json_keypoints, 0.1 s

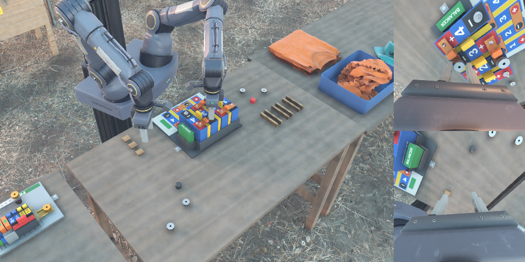R 370 -366 216, 1 0 -100, 34 -94 0, 57. L 494 -106 153, 0 0 -100, -47 88 0, 32. Base. Camera 992 -1107 1213, -34 60 -72, 87 49 0
{"right": {"points": [369.5, -366.6, 335.7, 357.5, -330.0, 215.8, 383.4, -402.5, 215.7]}, "left": {"points": [493.7, -106.1, 273.1, 481.3, -82.6, 153.2, 505.9, -128.8, 153.0]}, "base": [0.0, 0.0, 0.000]}

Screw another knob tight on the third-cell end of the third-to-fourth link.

{"right": {"points": [369.6, -366.6, 335.9, 357.7, -330.0, 215.9, 383.5, -402.4, 215.8]}, "left": {"points": [493.7, -106.8, 273.4, 471.6, -91.8, 153.5, 515.0, -120.9, 153.2]}}
